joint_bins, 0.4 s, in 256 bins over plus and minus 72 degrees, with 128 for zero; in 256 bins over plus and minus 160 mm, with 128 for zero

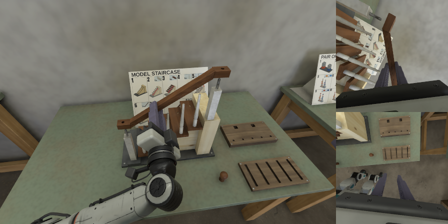R joints 117 74 -98 109 -77 105 36, 390 -381 1077, 0 0 -100, 1 -100 0, 38. L joints 20 12 -62 117 118 84 -170, 515 85 1031, 97 23 0, -13 55 83, 21. Torso joints 386. Base. Head 6 43. Camera 153 8 1360, 73 8 -68, 11 -99 0

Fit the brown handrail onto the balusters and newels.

128 128 128 128 128 128 128 77 128 126 128 126 128 129 129 0 128 128 128 128 128 128
